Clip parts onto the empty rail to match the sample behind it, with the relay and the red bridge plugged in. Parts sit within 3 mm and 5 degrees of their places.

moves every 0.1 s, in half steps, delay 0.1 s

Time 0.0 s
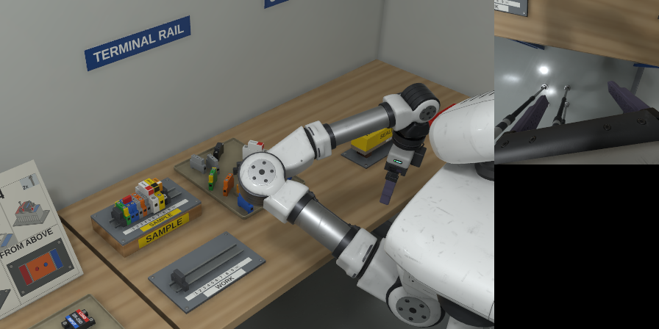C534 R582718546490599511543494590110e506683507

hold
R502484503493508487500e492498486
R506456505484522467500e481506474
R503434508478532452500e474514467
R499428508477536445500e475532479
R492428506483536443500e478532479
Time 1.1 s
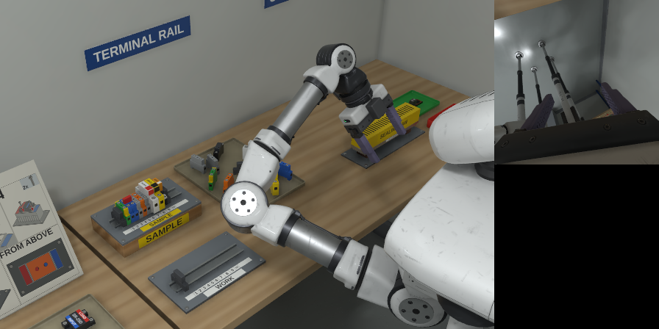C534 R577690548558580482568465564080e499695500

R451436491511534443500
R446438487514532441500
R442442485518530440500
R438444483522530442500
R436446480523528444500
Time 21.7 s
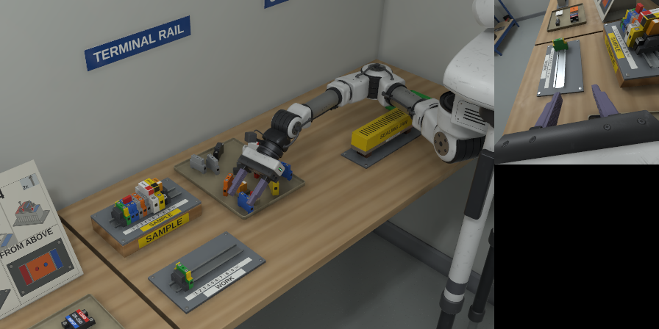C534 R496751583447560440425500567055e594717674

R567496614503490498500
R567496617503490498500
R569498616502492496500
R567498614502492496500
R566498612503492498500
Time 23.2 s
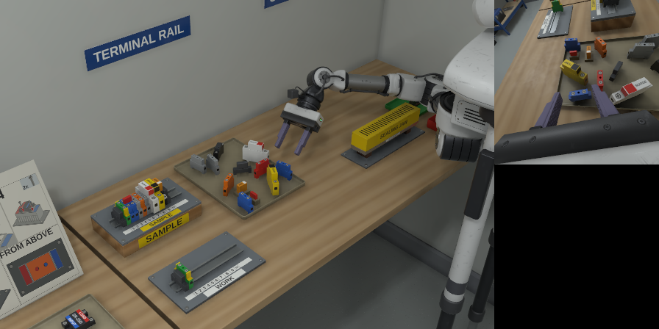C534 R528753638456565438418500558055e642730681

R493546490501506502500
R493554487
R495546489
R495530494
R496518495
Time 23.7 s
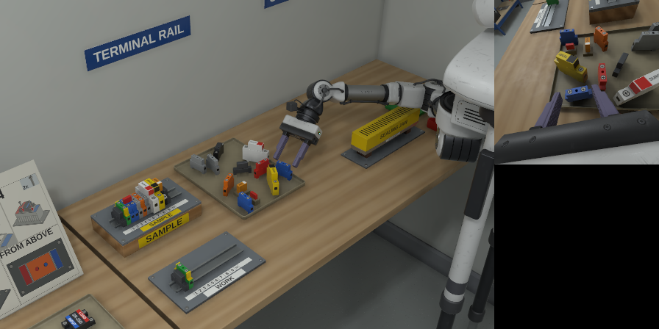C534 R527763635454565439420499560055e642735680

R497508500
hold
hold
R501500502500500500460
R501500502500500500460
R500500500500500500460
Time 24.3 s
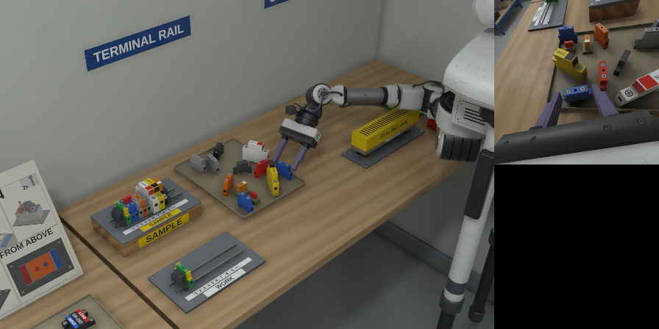C534 R526764635454565439420499560055e642736679

hold
R500500500500500500460
R500500500500500500490
R500500500500500500490
R500500500500500500490
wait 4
R500466500
R498430497
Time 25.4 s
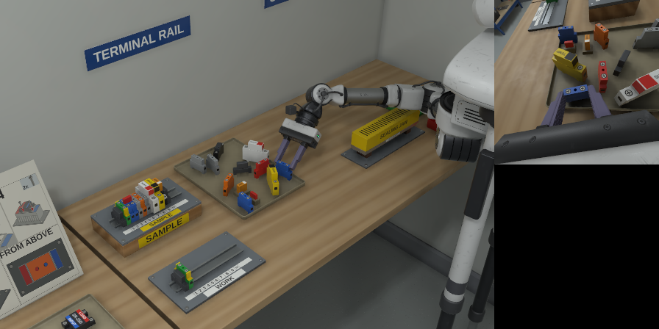C534 R526764635454565439420499560041e642736679

R489398481500502500500
R476390456498504501500
R456408426498506501500
R442436399500506500500
R431468384500506500500
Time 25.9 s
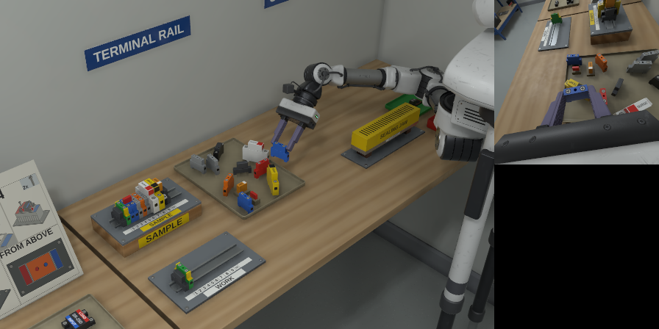C534 R522742627452565440421499562041e635723682

R429488378498506501500
R431506380498508501500
R431514380500508500500
R431524380500508500500
R429528381500506500500
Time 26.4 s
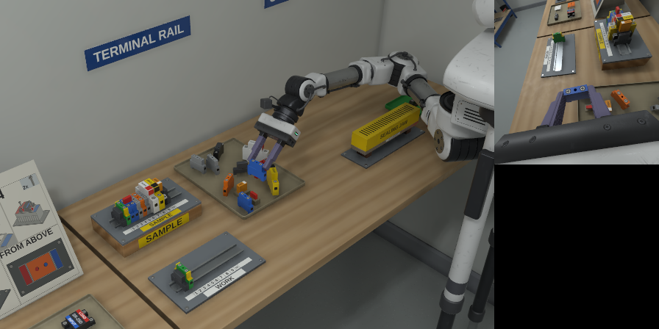C534 R504739597450565443425500566041e609709679

R429530381498508501500
R429532381500508503500
R430532383501508502500
R430532383500506500500
R430532383500508500500
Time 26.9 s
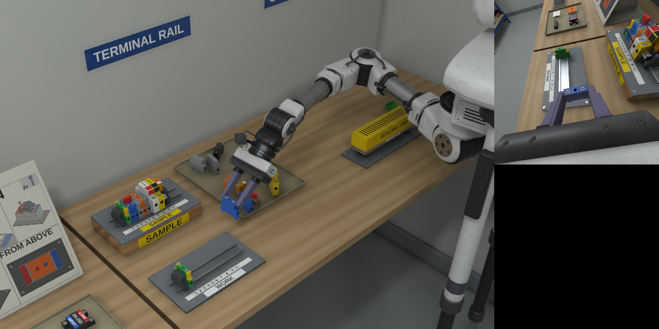C534 R487746567446564446429500570041e580701664

R430534383500508500500
R431536387501506502500
R434538395501504502500
R444538419
R459536446
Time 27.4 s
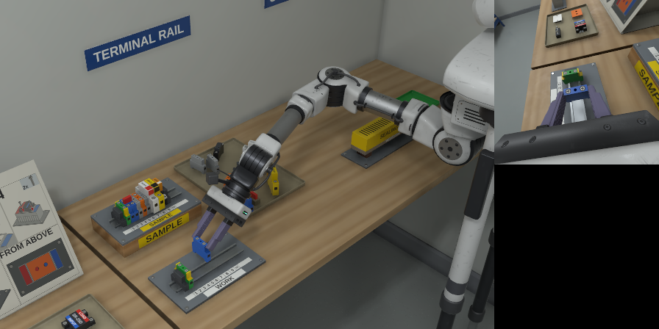C534 R470754538444565448432500573041e556705640

R476526478500502500500
R491512494
hold
hold
hold
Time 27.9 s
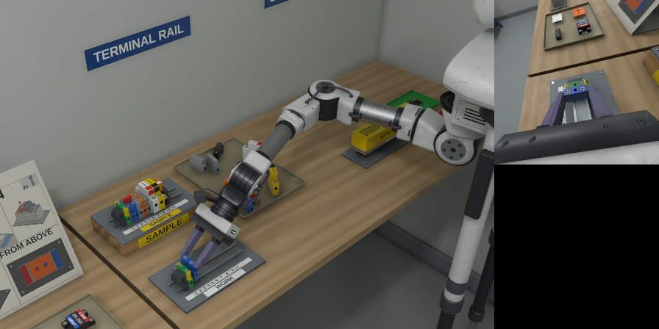C534 R465759530444565449433500574041e551709632

R498506497
R496512495
R496518495
R498522497e498502494
R499528498e498508497
R500532500
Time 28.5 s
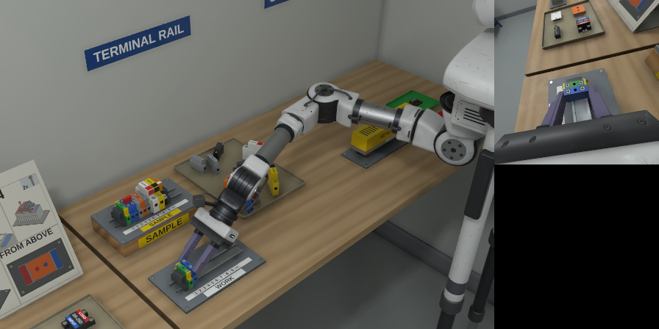C534 R464762529444564448433500574041e551711630

R501538502
hold
R500526500
R500514500
R500502500
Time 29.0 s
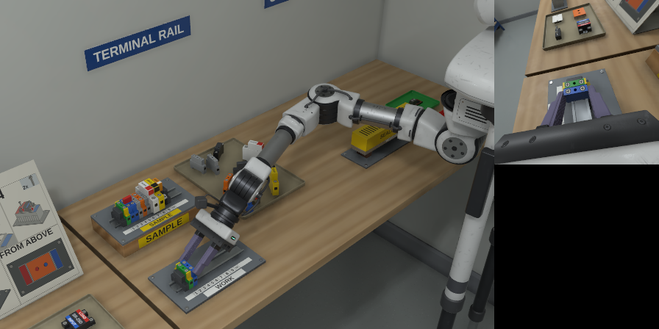C534 R464763530442562447433500574041e551712631

R501494502
R501492502
hold
hold
R500496500500500500514
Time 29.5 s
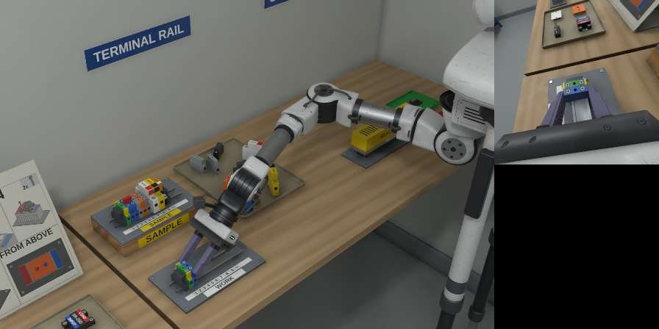C534 R464763529443565449433500574041e551711630

R500500500
hold
hold
hold
hold
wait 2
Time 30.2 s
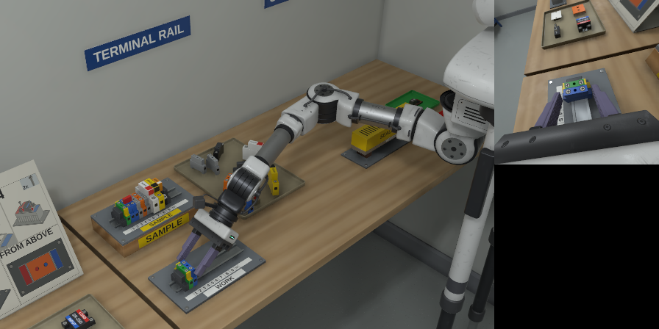C534 R464762530443564449433500574055e551711630

hold
R514480517
R530458538500502500500
R544450567503504498500
R551462584504504495500e551456571
R552478596504504492500
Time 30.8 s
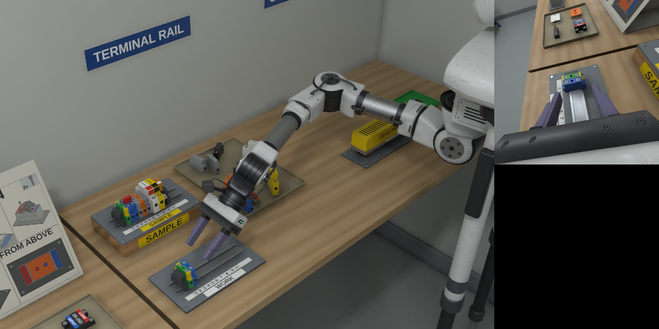C534 R470755539443566451434499575055e555706638

R553488600506506491500
R554492602507506493500
R554494602507506493500
R552496603506506491500
R552496603506506491500
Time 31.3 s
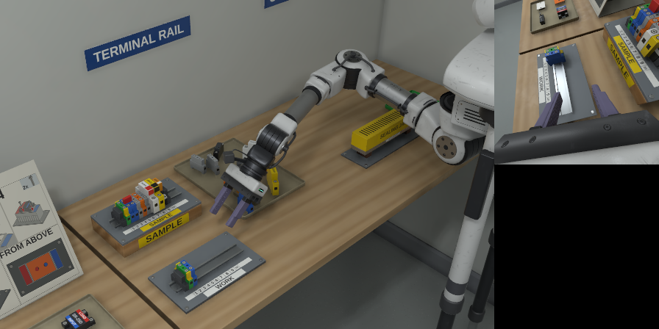C534 R484752564445571457438500578055e571698656

R552496603507506493500e580478553
R552496603507506493500e585476550
R551498601506506491500
R549500595504504492500
R538508576
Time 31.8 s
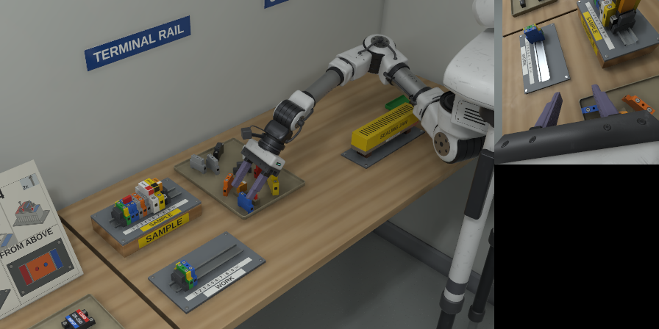C534 R497751589448577463442500582055e591693669

R526516553
R512516526
R504506509
hold
R500500500
hold
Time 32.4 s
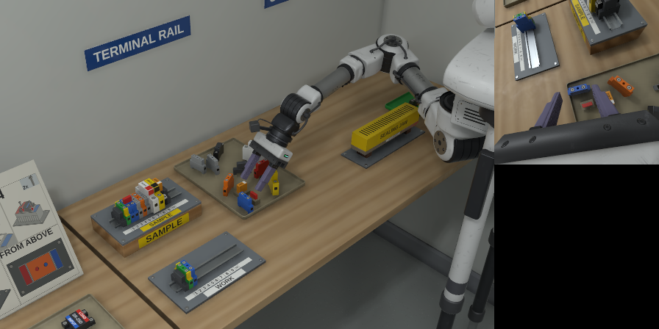C534 R501754599448578464442500582055e602695675

hold
R493522497500496500500
R488544494500492500500
R487554492
R490544493500496500500
R495530496
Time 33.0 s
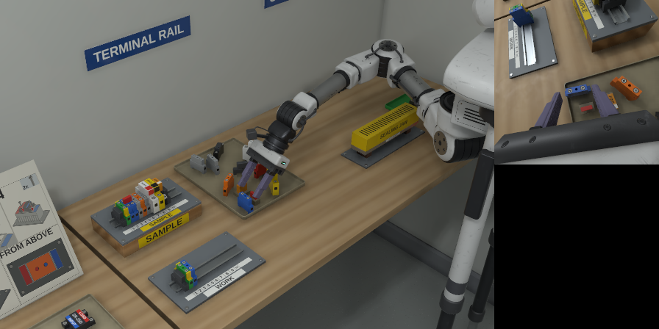C534 R500759598450578462440500580055e599700675

R496518498
hold
hold
R500500500
R500500500500500500460
R500500500500500500460
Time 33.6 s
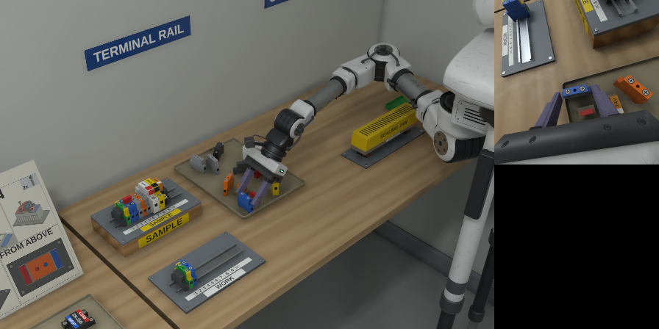C534 R499765598450578462439500579055e597702674

R500500500500500500460
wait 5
R500500500500500500460
R500500500500500500490
R500500500500500500490
R500500500500500500490
hold
hold
hold
hold
R497474492
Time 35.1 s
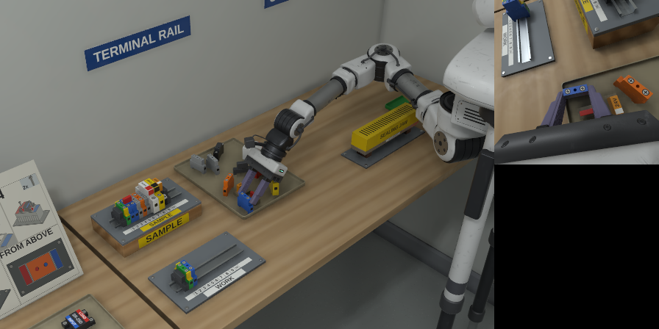C534 R498765598450578462439500579041e597702674

R490450480
R478444452
R465460424500498500500
R457478406500496500500
R453490401
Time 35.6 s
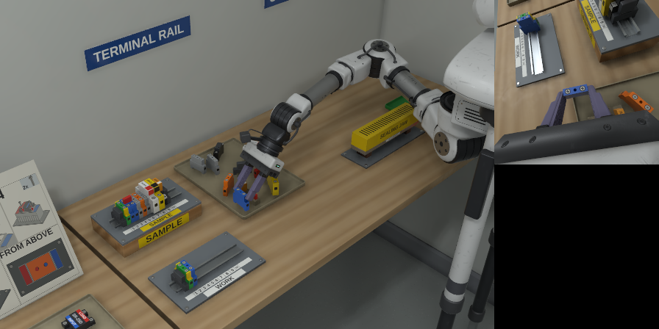C534 R495756589450578461439500579041e591697670

R453498401500496500500
R453502401498496501500
R454504402498496501500
R454504402498496501500
R453504401
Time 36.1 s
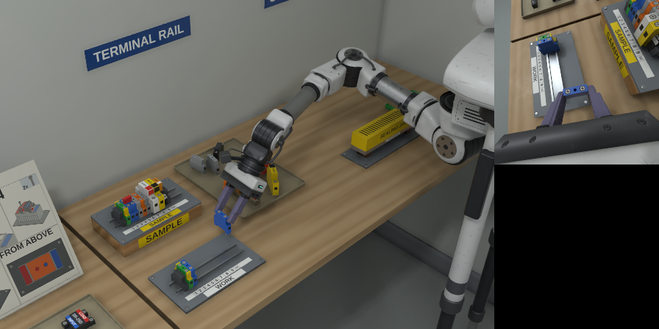C534 R483755564452578459436501577041e570697654

R453504401501496502500
R454506402
R454510410498498501500
R461518429
R468524452
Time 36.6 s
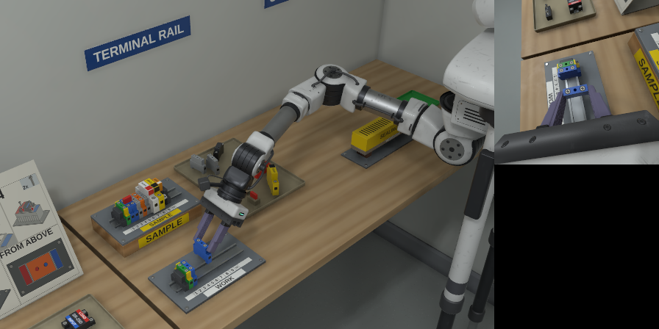C534 R471757539453578458434500575041e554700634

R481516477
hold
hold
hold
hold
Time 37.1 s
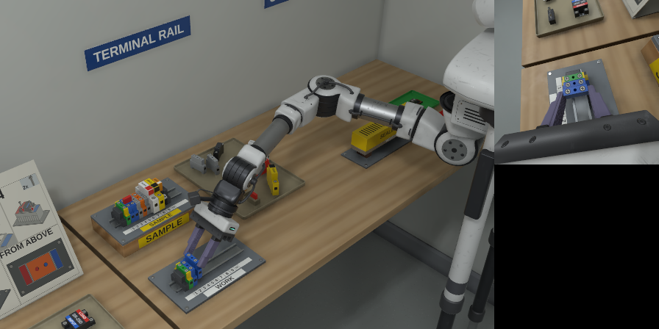C534 R467760532453577457434501575041e550703627

R499506498502498499500
R496514495
R496520495
R499520498e496504495
R500526500e498506497
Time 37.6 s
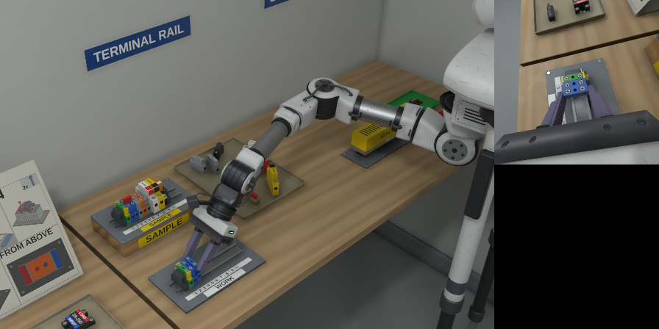C534 R466763532454578458433500574041e549705626

R500532500
R500536500
R500536500
R500526500
R500514500
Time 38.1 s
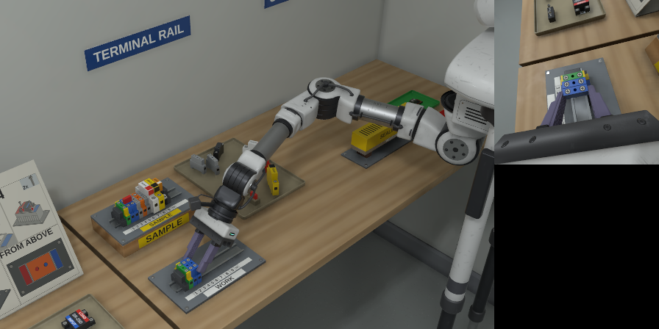C534 R467763532452576456433500574041e550705626

R500502500
R500494500
R500492500
hold
hold
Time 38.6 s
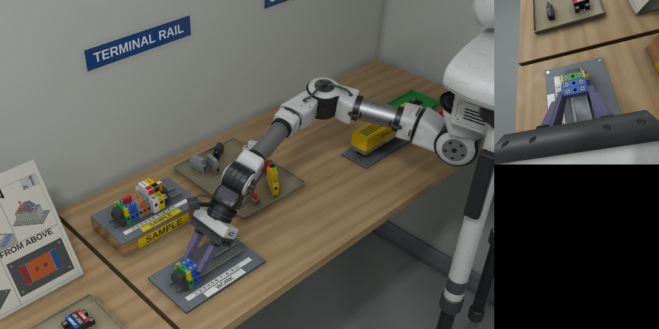C534 R467763532453578458433500574041e549704626

R500496500500500500514
R500500500
hold
hold
hold
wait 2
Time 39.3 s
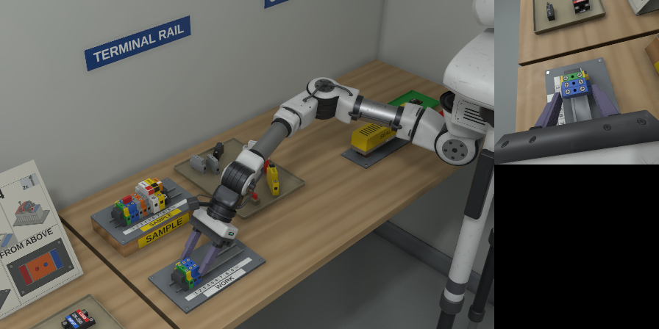C534 R466763532453578458433500574055e549704626

hold
R516478518500502500500
R530458538498508501467
R541452564497526502500
R543468577496546505500
R542482586496560508500
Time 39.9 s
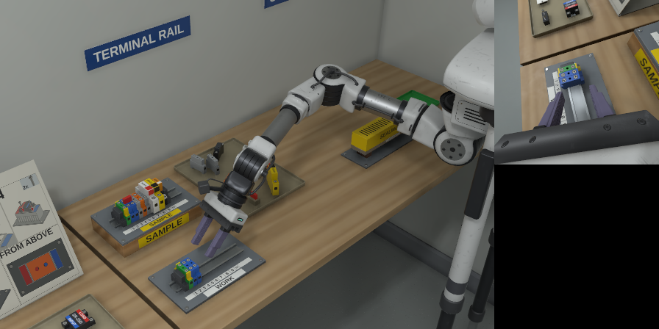C534 R471757538450577460439500579047e554698633

R542490586495566511500
R540494587495568511500
R539494585498568511500
R540496587501568512500
R543496587501568512500
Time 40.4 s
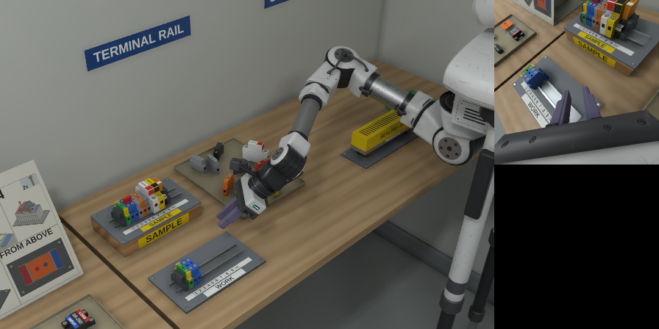C534 R483754562429570496495500600022e562690643

R546498588503568510500e501488494
R547498589504568509500e496486488
R549498588507568510500
R550498590507568510500
R553500590507564507500
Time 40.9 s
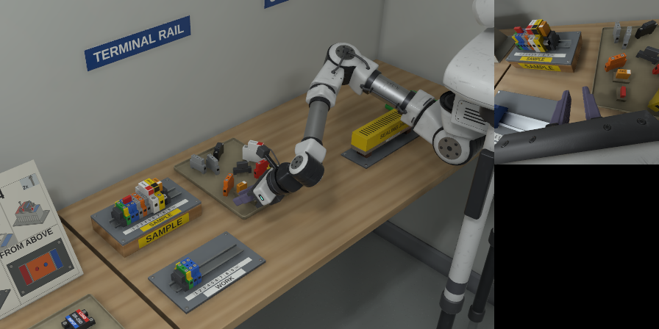C534 R493753582431563535545501589022e563687642

R555502591506558505500
R545510576505540504500
R531518557
R515518531502506499500
hold
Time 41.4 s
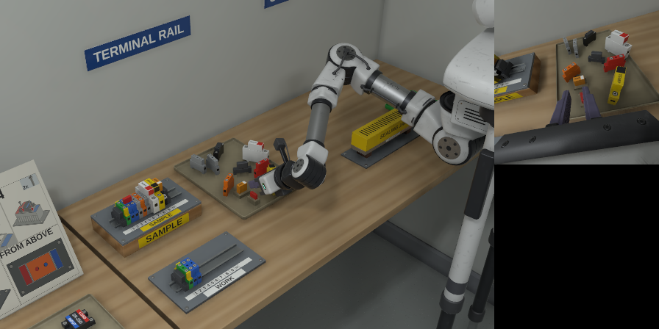C534 R505754602447558562576501565022e564689645

R500502500
hold
hold
R497524502
R495546506
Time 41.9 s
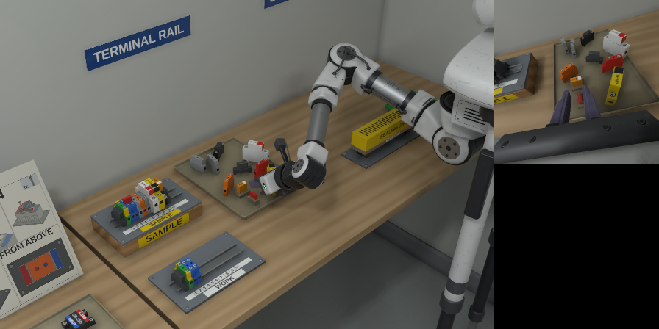C534 R505755603447558562577500564022e565689646

R493554507e489522495
R493544507500498500500
R495530506
R498518504
R498508501
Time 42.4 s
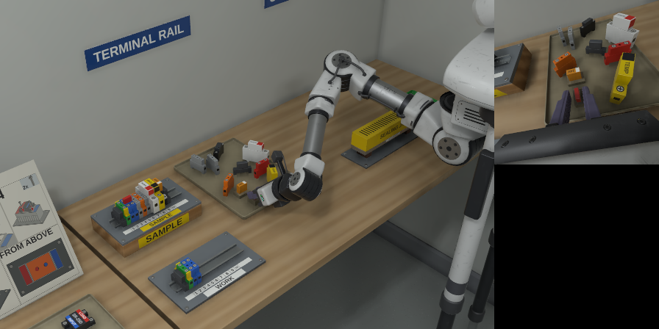C534 R504766605447558562576500565022e563694645

hold
R500500500
R500500500500500500478
hold
R500500500
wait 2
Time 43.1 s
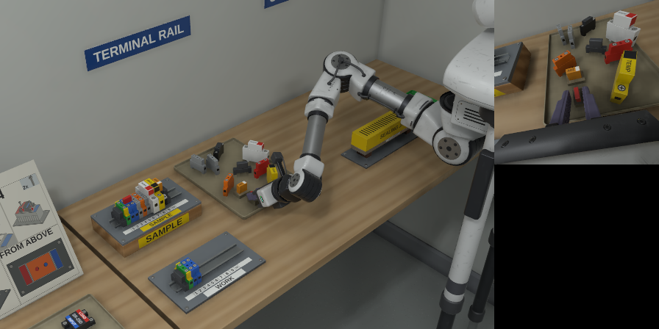C534 R504767605447558562576500565018e562695645

hold
hold
hold
R500472500
R495448494500498500500
R478438462500486500500
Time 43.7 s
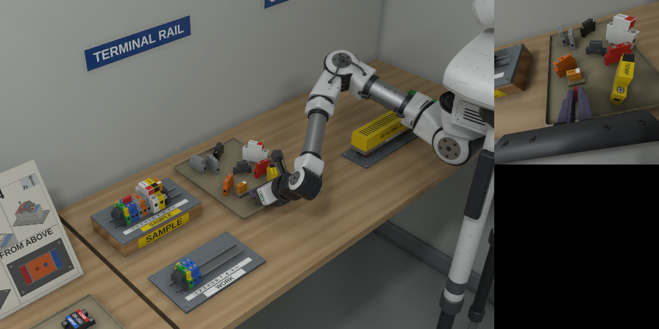C534 R503764605447558562576500565007e563694645

R456450428500470500500
R442464406500452500500
R440478403500438500500
R443486403500430500500e506486501
R444490402498428501500e509488506
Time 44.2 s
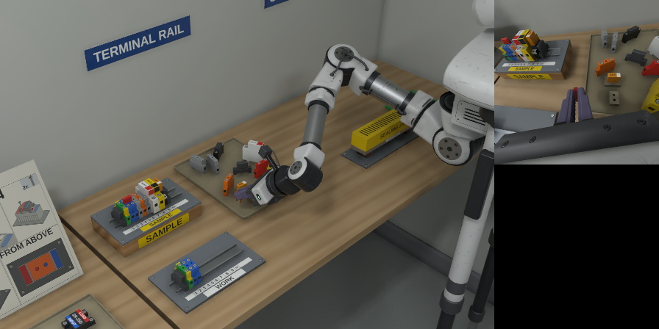C534 R492754586429558540548500588007e562688642

R446492401498426501500
R447492400498426501500
R450492400498426501500e503508508
R452492399498428501500e497512502
R454492398500428500500e489526498
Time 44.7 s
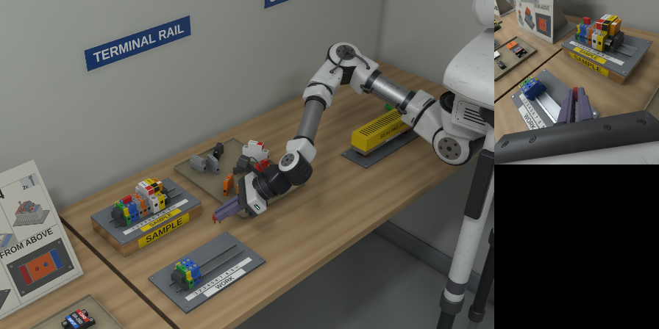C534 R479751561419558490488500599007e563687643

R456494398500428500500
R457494403497432500500
R458496407497440500500e470482445
R460502420498460501500
R467514440498480501500
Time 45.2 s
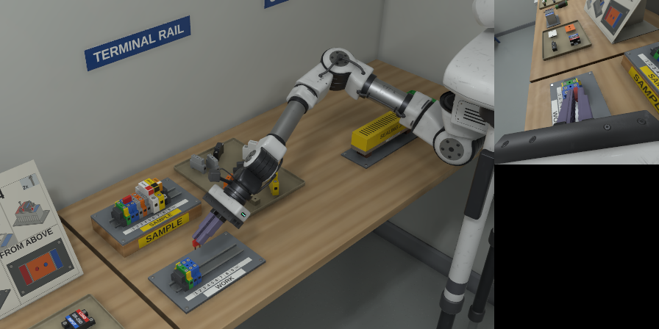C534 R468750536437558449437500578007e558688636

R480518465
R491510487
hold
hold
hold
R500506500
